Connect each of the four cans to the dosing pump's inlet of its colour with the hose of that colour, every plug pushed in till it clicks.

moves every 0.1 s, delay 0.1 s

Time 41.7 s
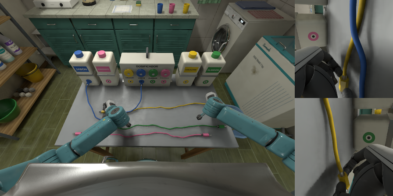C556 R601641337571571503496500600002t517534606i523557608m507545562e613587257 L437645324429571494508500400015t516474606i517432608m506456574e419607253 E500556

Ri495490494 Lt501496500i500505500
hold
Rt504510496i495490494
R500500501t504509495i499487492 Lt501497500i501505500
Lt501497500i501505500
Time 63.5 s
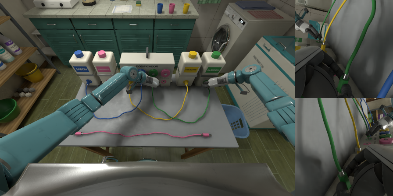C556 R592635368491584554401500485003t518534606i518558608m507545562e605576283 L508635367509584554401501516003t518466606i518443609m506454562e439587291 E500556

R500499508t501515492i504484489 L499500508t501483490i504518488
R500499509t501518490i504482487 L498499509t501480489i504520486
R500499509t501520489i504480486 L498500508t502478487i505522484
R500498508t501522487i505478483 Lt502476485i506524482
R501499506500500499500i505477482 Lt502475484i505525480
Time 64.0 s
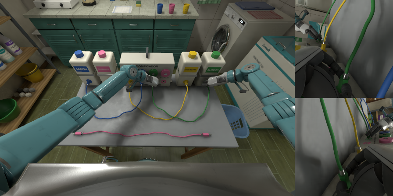C556 R592635370491584554401499484002t519535605i519558608m506545562e602574287 L508635369510584554401501517002t518466606i519443609m506455563e441585292 E500556

hold
Rt501522487 Li506525480
R500499505t500517491i503481488 Lt501481489i504520486
R500499503t500506497i501493496 L499500504t500493497i501508496
R500499501t500499500i500500501 L500500501t500501500i500500501
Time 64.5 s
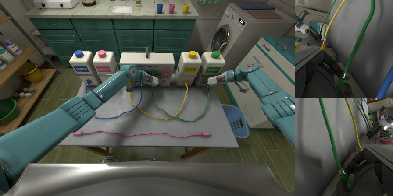C556 R592635370491584554401500484002t519535605i519558608m506545562e602574287 L508635369510584554401501517002t519465606i519442609m506455563e441585292 E500556

R500500499501502501500t500498500i500501500 L500500499501498500500t500502500i500499500
R500500497501503501500t500498500i500501500 L500500497501496500500t500502500i500499499
R500500492502506500500t500497500i500502499 L500501493502494500500t500503500i500498499
R499500487503509500500 L501501489503492500500t500504501i500497499
R499500485504509501500t500498500 L502500487504491500500t500504500
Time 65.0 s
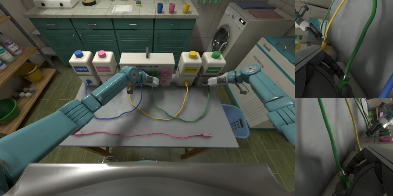C556 R592635368494583556401500489006t519532605i519561608m506545562e607577280 L508635367507583556401500511006t519468606i518440609m506455563e439588289 E500556

R499499488504508501500t499500500 L502499489504491499500t500501500i500497500m500501502
R499499493t499501500i499501500m500499503 L500500494502494499500t500498500m500501505
R499499497501502500500m500498507 L500500498501498500500t499497500i499499500m500500506
Rt499500501m500498508 Lt499498500m500500506
Rm500499507 Lm500500506
